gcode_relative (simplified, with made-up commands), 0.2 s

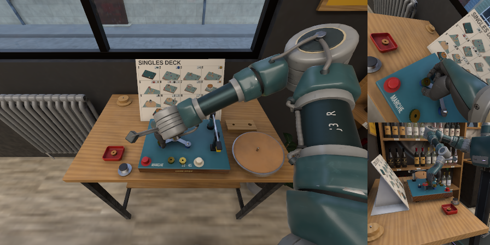R 492 -28 883, 0 -1 -100, 99 17 0, 19, tips 15 24 124, 15 71 125, 7 44 73, -10 40 66, -21 39 59. Base. Camera 132 -24 1344, 68 -18 -71, -26 -97 0

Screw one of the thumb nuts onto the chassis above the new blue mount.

G91 G1 X0.0 Y0.0 Z0.0 A0.0 B0.0 C0.0 S18.8
